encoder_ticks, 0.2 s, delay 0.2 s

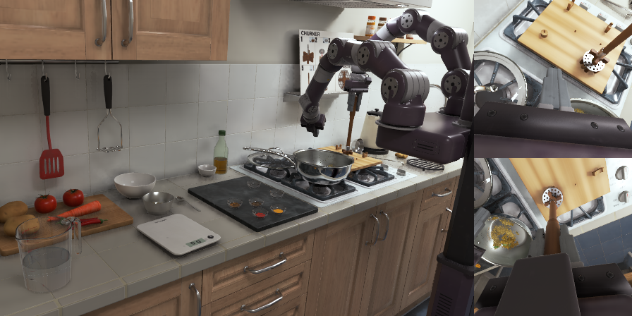R joints 7 29 27 73 0 51 9, 519 -248 304, 0 0 -100, -28 -96 0, 23. L joints -16 61 16 70 93 34 48, 588 -97 194, 30 -67 -68, -91 -41 1, 0. Torso joints 968. Base. Camera -563 1348 603, 72 -63 -29, -64 -77 6
2131,2377,2353,2883,2048,2625,2150,23,1861,2737,2232,2845,3104,2438,2599,0,968,0,0,2048

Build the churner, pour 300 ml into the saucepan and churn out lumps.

2130,2383,2349,2879,2042,2633,2720,14,1861,2737,2232,2845,3104,2437,2599,0,968,0,0,2048
